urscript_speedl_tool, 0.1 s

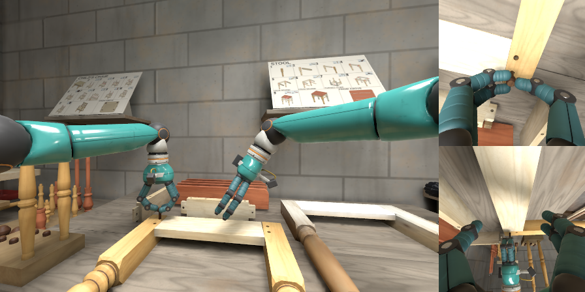R 18 161 447, -54 84 8, -14 0 -99, 97, tips 0 -58 145, 12 56 147, -12 57 147. L -182 203 491, 2 100 1, -100 2 -5, 5, tips 0 13 129, 12 -9 131, -12 -9 131. Base. Head 12 0. Camera 959, 0 1 100, 100 0 0

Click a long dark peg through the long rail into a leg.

speedl(in_tool([0.000, 0.000, 0.000, 0.00, 0.00, 0.00]), a=5) # right
rq_move(56) # right
set_thumb([0.000, 0.000, 0.000]) # right
set_index([0.000, 0.000, 0.000]) # right
set_middle([0.000, 0.000, 0.000]) # right
speedl(in_tool([0.004, -0.001, 0.007, 0.00, 0.00, 0.00]), a=5) # left
rq_move(255) # left
set_thumb([0.000, 0.000, 0.000]) # left
set_index([0.000, 0.000, 0.000]) # left
set_middle([0.000, 0.000, 0.000]) # left
set_base([0.000, 0.000, 0.00])
set_head([0.00, 0.00])
